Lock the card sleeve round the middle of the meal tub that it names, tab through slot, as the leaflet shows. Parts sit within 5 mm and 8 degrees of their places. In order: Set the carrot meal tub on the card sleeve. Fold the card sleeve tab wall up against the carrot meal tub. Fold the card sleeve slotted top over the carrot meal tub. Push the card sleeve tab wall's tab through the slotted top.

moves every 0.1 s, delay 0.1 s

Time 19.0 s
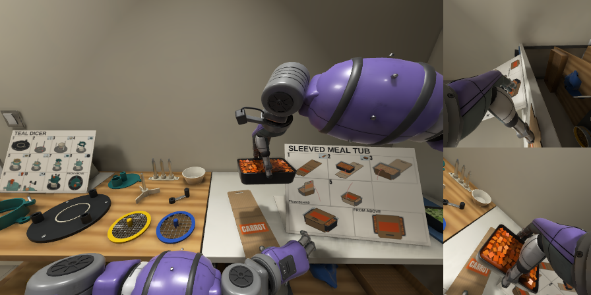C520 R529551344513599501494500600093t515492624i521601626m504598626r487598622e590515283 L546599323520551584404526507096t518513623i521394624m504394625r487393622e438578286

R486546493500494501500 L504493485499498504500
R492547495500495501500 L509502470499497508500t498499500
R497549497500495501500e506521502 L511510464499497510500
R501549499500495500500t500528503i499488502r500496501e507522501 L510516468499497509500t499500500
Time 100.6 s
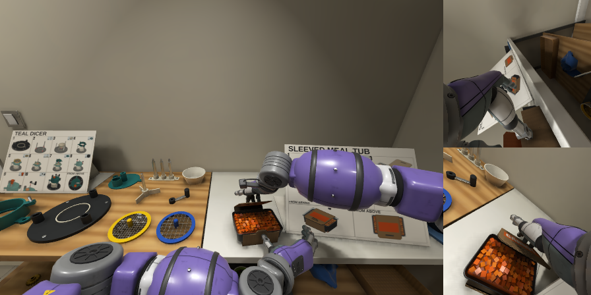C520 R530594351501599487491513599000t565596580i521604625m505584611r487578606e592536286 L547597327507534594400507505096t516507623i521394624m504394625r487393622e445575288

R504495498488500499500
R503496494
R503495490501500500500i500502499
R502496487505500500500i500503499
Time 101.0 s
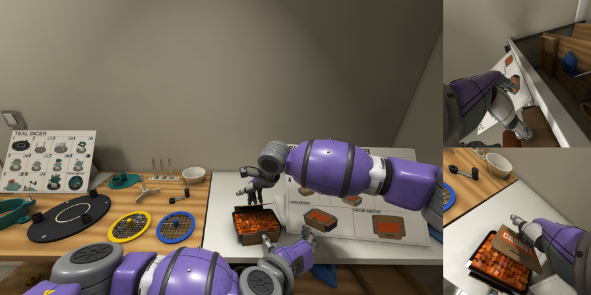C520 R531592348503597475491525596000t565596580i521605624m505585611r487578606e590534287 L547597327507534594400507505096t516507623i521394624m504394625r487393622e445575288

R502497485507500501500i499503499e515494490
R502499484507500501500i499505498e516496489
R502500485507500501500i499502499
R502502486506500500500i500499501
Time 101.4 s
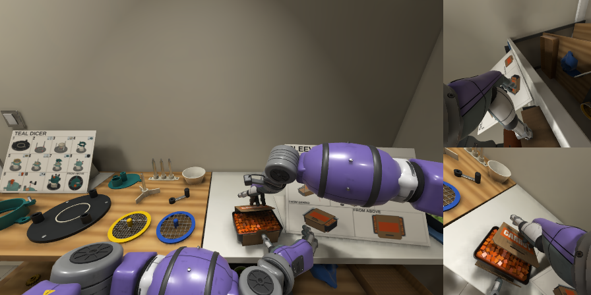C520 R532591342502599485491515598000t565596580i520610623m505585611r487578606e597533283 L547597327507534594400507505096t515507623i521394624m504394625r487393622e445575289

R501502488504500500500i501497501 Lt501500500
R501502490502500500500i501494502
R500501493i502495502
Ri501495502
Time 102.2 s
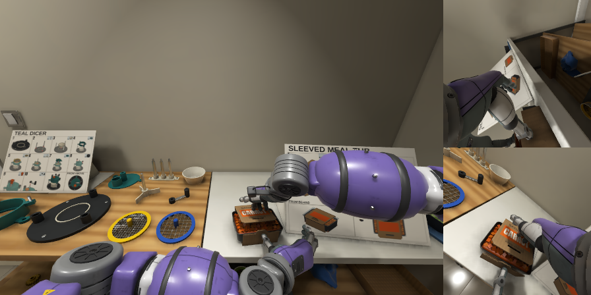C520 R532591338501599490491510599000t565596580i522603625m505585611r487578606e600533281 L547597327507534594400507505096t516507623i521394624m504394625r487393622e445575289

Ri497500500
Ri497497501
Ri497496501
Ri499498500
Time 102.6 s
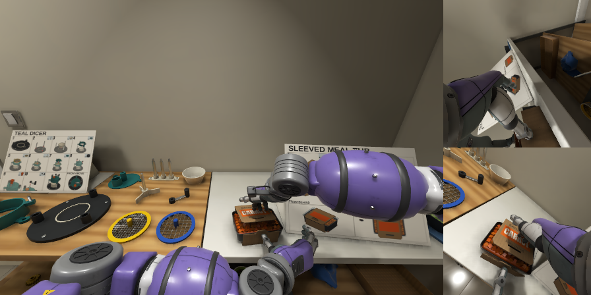C520 R532591338501599490491510599000t565596580i519603625m505585611r487578606e600533281 L547597327507534594400507505096t516507623i521394624m504394625r487393622e445575289

Ri501502499
Ri503500500
Ri504495502
Ri505495502
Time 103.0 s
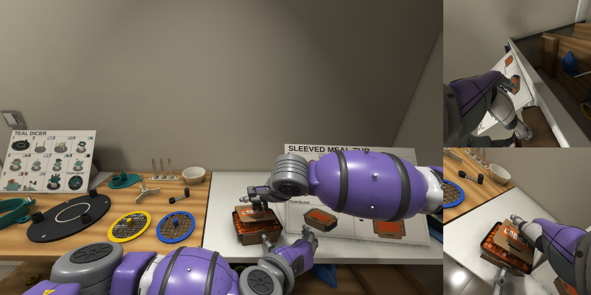C520 R533591338501599490491510599000t565596580i521604625m505585611r487578606e600533281 L547597327507534594400507505096t516508623i521394624m504394625r487393622e445575289

Ri504495502
Ri502496501
Ri499498501
Ri496502499
Ri494501500
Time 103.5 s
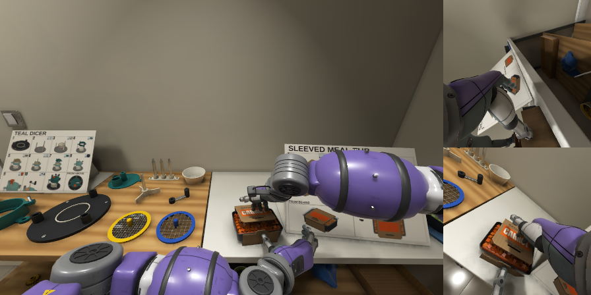C520 R532591338501599490491510599000t565596580i522603625m505585611r487578606e600533281 L547597327507534594400507505096t516507624i521394624m504394625r487393622e445575289

Ri494500500
Ri495499500
Ri498502499
Ri502504499
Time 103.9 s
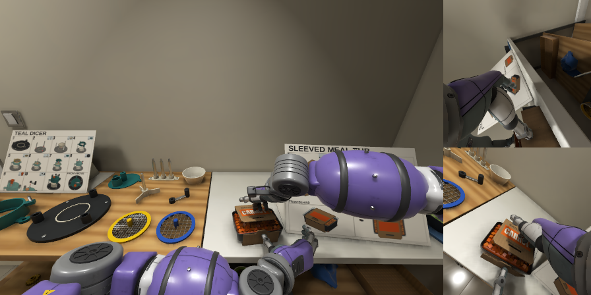C520 R532591338501599490490510599000t565596580i517604624m505585611r487578606e600533281 L547597327507534594400507505096t516507624i521394624m504394625r487393622e445575289

Ri506505499
Ri506505498
Ri506502499
Ri505499500
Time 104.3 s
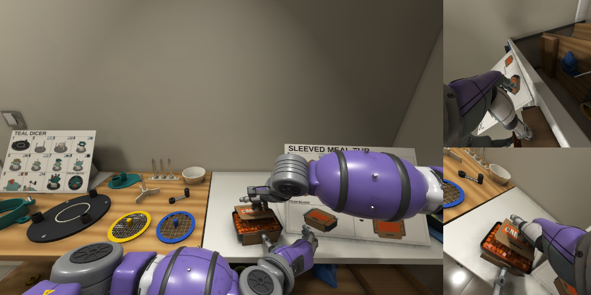C520 R533591338501599490491511599000t565596580i522608623m505585611r487578606e600533281 L547597327507534594400507505096t516508623i521394624m504394625r487393622e445575289

Ri502499501
Ri498500500
Ri494500500
Ri494498500
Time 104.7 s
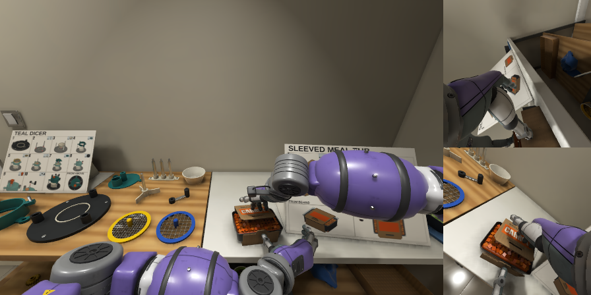C520 R532591338501599490491510599000t565596580i523607624m505585611r487578606e600533281 L547597327507534594400507505096t516507624i521394624m504394625r487393622e445575289

Ri494497501
Ri496496501
Ri498495502
Ri502495502
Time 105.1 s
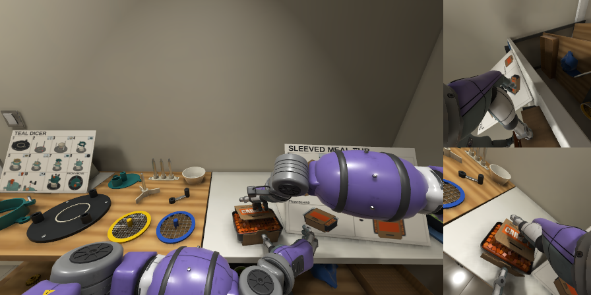C520 R532591338501599490491510599000t565596580i518605624m505584611r487578606e600533281 L547597327507534594400507505096t516507624i521394624m504394625r487393622e445575289

Ri505495502
Ri506498501
Ri506500500
Ri505502499
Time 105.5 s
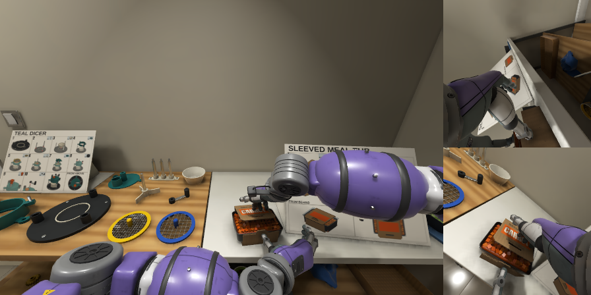C520 R533591338501599490491510599000t565596580i523604625m505584611r487578606e600533281 L547597327507534594400507505096t516508623i521394624m504394625r487393622e445575289

Ri503504498
Ri500506498
Ri496505498
Ri494505498
Ri494502499
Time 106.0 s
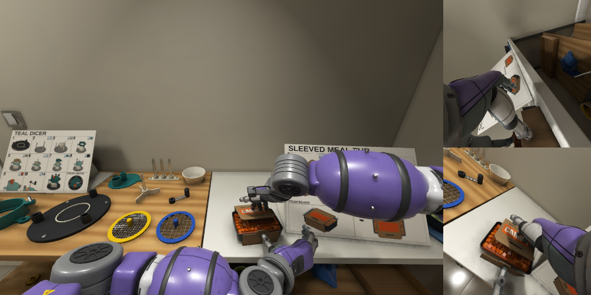C520 R532591338501599490491510599000t565596580i523608624m505584611r487578606e600533281 L547597327507534594400507505096t516508623i521394624m504394625r487393622e445575289

Ri495498500
Ri498493502
Ri501494503
Ri505495502
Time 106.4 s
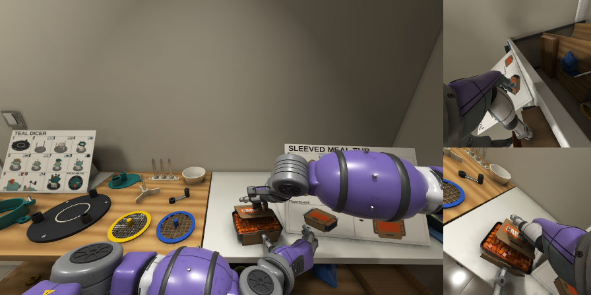C520 R532591338501599490491511599000t565596580i517606623m505584611r487578606e600533281 L547597327507534594400507505096t516507624i521394624m504394625r487393622e445575289

Ri506495502
Ri506495502
Ri505495502
Ri502495502 Lt499499500
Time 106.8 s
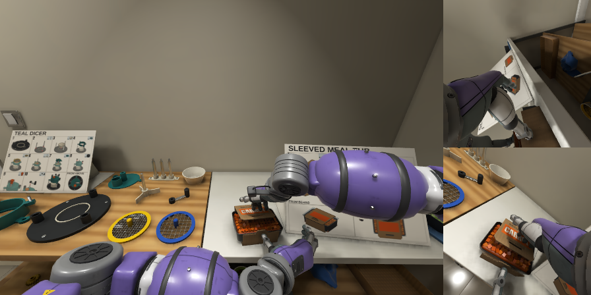C520 R533591338501599490491510599000t565596580i523604625m505584611r487578606e600533281 L547597327507534594400507505096t516508623i521394624m504394625r487393622e445575289

Ri499495501
Ri495499500
Ri494500500
Ri494497501
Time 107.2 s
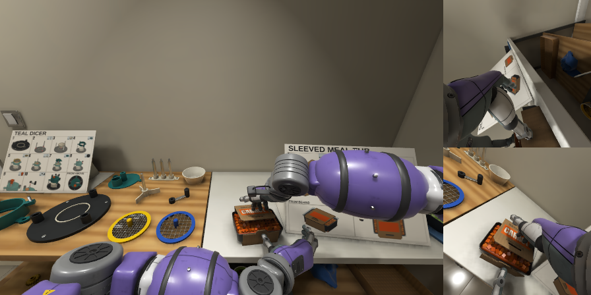C520 R532591338501599490491510599000t565596580i522603625m505584611r487578606e600533281 L547597327507534594400507505096t516507623i521394624m504394625r487393622e445575289

Ri495496501
R501501500i498500500
Ri501503499
Ri505505498
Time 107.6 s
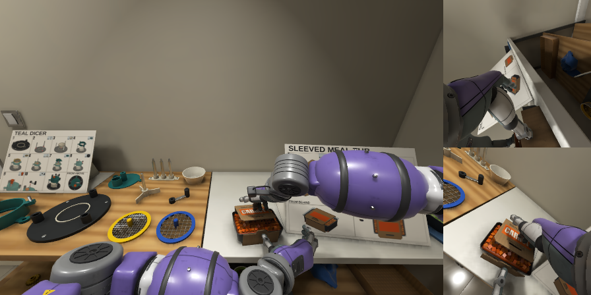C520 R532591338501599490490510599000t565596580i518603625m505584611r487578606e600533281 L547597327507534594400507505096t516507623i521394624m504394625r487393622e445575289

Ri506507498
Ri507507497
Ri506506498
Ri503504499
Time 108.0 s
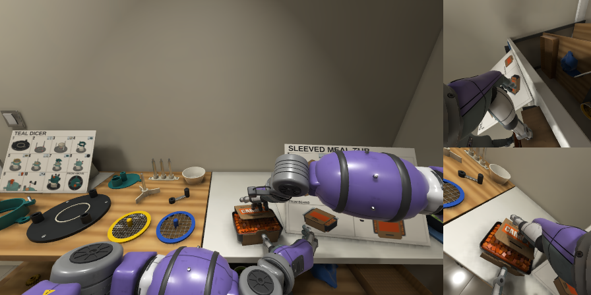C520 R533591338501599490491510599000t565596580i524608623m505584611r487578606e600533281 L547597327507534594400507505096t516507623i521394624m504394625r487393622e445575289

Ri498501499
Ri493496501
hold
Ri494496502
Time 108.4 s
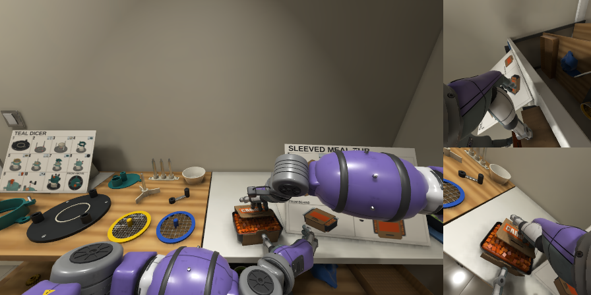C520 R533591338501599490491511599000t565596580i522609623m505584611r487578606e600533281 L547597327507534594400507505096t516507623i521394624m504394625r487393622e445575289

Ri495495502
Ri498495502
Ri501495502
Ri505495502
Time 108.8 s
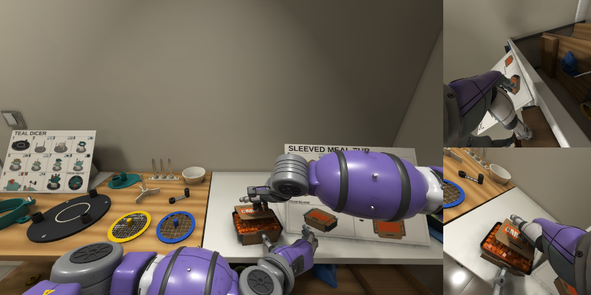C520 R532591338501599490491510599000t565596580i517606624m505584611r487578606e600533281 L547597327507534594400507505096t516507623i521394624m504394625r487393622e445575289

Ri506496501
Ri506498501
Ri505497501
Ri502495502
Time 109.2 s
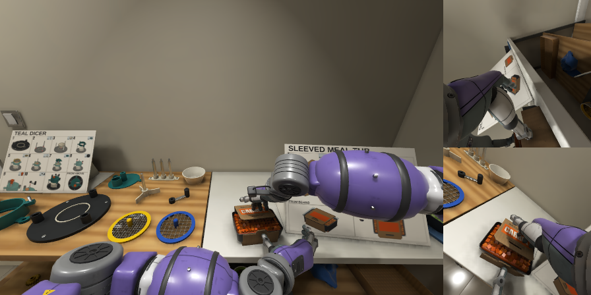C520 R533591338501599490491510599000t565596580i524604625m505584611r487578606e600533281 L547597327507534594400507505096t516507623i521394624m504394625r487393622e445575289

Ri499495501
Ri496496501
Ri494497501
Ri494495501
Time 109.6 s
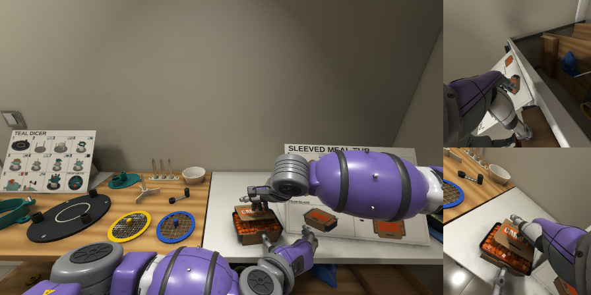C520 R532591338501599490491510599000t565596580i521603625m505584611r487578606e600533281 L547597327507534594400507505096t516507623i521394624m504394625r487393622e445575289

Ri495496501
Ri497502499
Ri501507498
Ri504507498
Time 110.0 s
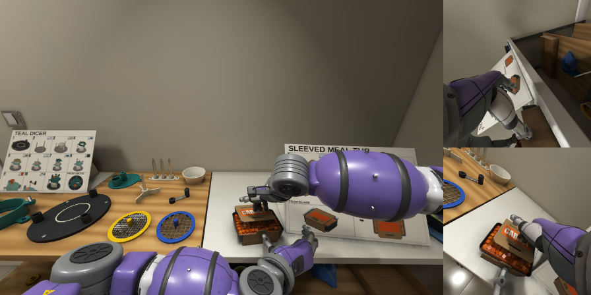C520 R532591338501599490490510599000t565596580i517601626m505584611r487578606e600533281 L547597327507534594400507505096t516507623i521394624m504394625r487393622e445575289

Ri506506498
Ri507506498
Ri506504498
Ri503504499
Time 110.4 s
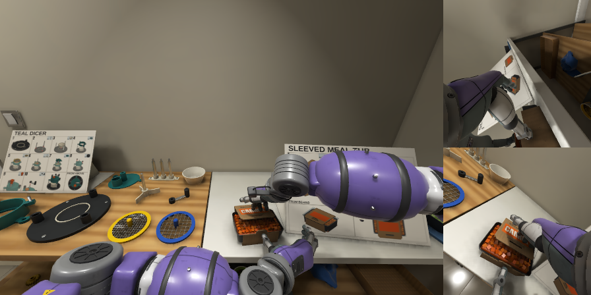C520 R533591338501599490491511599000t565596580i525609623m505584611r487578606e600533281 L547597327507534594400507505096t516507623i521394624m504394625r487393622e445575289

Ri498498501
Ri494496502
Ri493496502
Ri494495501
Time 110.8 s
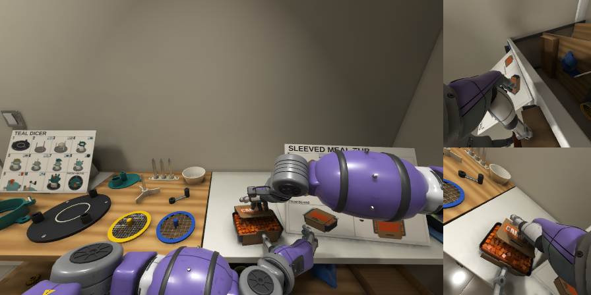C520 R533591338501599490491510599000t565596580i521608623m505584611r487578606e600533281 L547597327507534594400507505096t516507623i521394624m504394625r487393622e445575289

Ri495495501
Ri498495501
Ri501500500 Lt500500499
Ri506505499 Lt501500500
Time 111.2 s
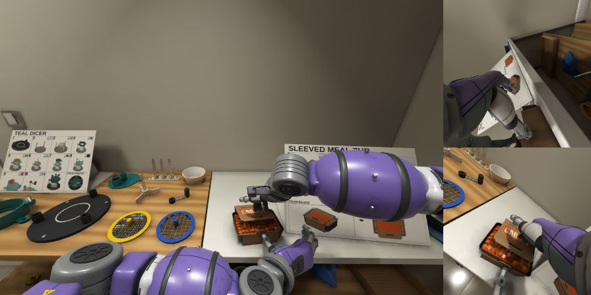C520 R532591338501599490491510599000t565596580i517601625m505584611r487578606e600533281 L547597327507534594400507505096t516507623i521394624m504394625r487393622e445575289

Ri506505499 Lt501500500
Ri506505499 Lt500500501
Ri505504498
Ri502504498
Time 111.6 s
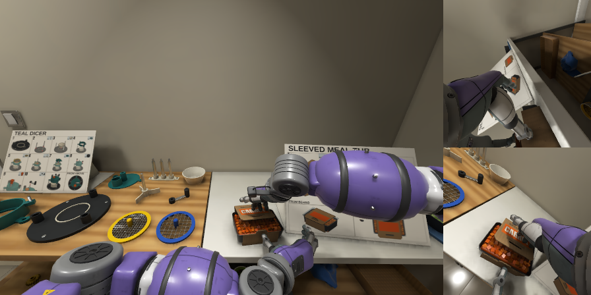C520 R533591338501599490491510599000t565596580i524606624m505584611r487578606e600533281 L547597327507534594400507505096t516507624i521394624m504394625r487393622e445575289

Ri499505498
Ri494505498
Ri494505498 Lt500501499
Ri494500499
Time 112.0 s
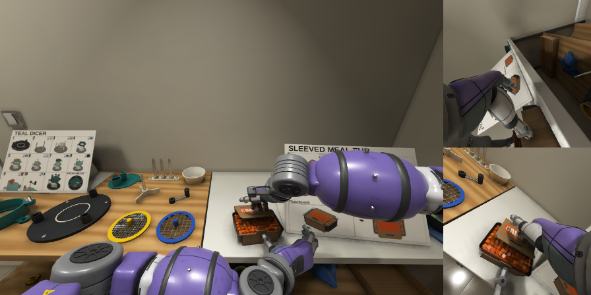C520 R533591338501599490491511599000t565596580i521610623m505584611r487578606e600533281 L547597327507534594400507505096t516507624i521394624m504394625r487393622e445575289

Ri496495501
Ri499493503 Lt499500500
Ri502496502
Ri506500500
